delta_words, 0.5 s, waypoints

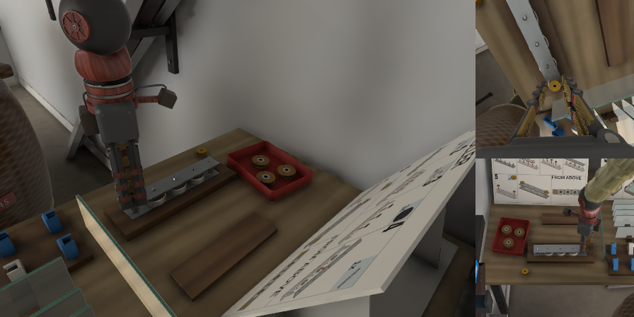R -176 349 405, 0 100 0, 42 0 -91, 33. Camera 418, 3 56 83, 100 -5 0

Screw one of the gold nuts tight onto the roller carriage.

R right 0 ccw 64
